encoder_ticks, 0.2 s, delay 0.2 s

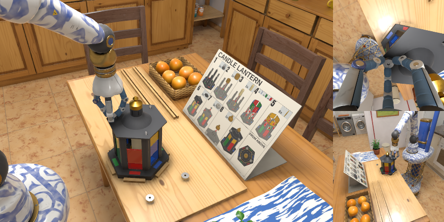R joints 0 11 4 117 -3 51 80, 441 19 203, 2 -2 -100, 26 -96 3, 20, tips 0 -18 146, 15 10 146, -17 7 146. Torso joints 499. Base. Camera -13 -537 763, 63 48 -61, 62 -78 3
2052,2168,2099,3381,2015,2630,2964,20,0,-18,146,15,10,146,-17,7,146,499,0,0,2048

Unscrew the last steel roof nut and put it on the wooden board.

2070,2167,2120,3381,2010,2632,2772,4,0,-1,137,-5,-5,133,7,-2,132,499,0,0,2048
